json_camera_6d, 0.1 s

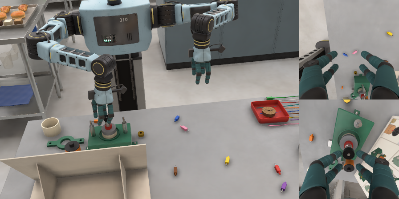R -181 70 1190, -10 86 51, 41 50 -76, 33, tips 19 -25 131, 19 25 131, -19 25 131, -19 -25 131. L 204 -94 1251, 6 82 57, 8 57 -82, 54, tips 19 35 131, 19 -35 131, -19 -35 131, -19 34 131. Base. Camera 885, -6 -82 -57
{"right": {"position": [-0.181, 0.070, 1.190], "rotation": [0.906, -0.137, 0.401, 0.412, 0.500, -0.762], "gripper": 0.033, "thumb": [0.019, -0.025, 0.131], "index": [0.019, 0.025, 0.131], "middle": [-0.019, 0.025, 0.131], "ring": [-0.019, -0.025, 0.131]}, "left": {"position": [0.204, -0.094, 1.251], "rotation": [0.995, -0.093, 0.032, 0.080, 0.567, -0.820], "gripper": 0.054, "thumb": [0.019, 0.035, 0.131], "index": [0.019, -0.035, 0.131], "middle": [-0.019, -0.035, 0.131], "ring": [-0.019, 0.034, 0.131]}, "base": [0.000, 0.000, 0.000]}

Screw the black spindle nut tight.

{"right": {"position": [-0.180, 0.071, 1.188], "rotation": [0.860, -0.186, 0.476, 0.503, 0.468, -0.726], "gripper": 0.033, "thumb": [0.019, -0.025, 0.131], "index": [0.019, 0.025, 0.131], "middle": [-0.019, 0.025, 0.131], "ring": [-0.019, -0.024, 0.130]}, "left": {"position": [0.204, -0.094, 1.251], "rotation": [0.995, -0.095, 0.031, 0.080, 0.567, -0.820], "gripper": 0.054, "thumb": [0.019, 0.035, 0.131], "index": [0.019, -0.035, 0.131], "middle": [-0.019, -0.035, 0.131], "ring": [-0.019, 0.035, 0.131]}, "base": [0.000, 0.000, 0.000]}
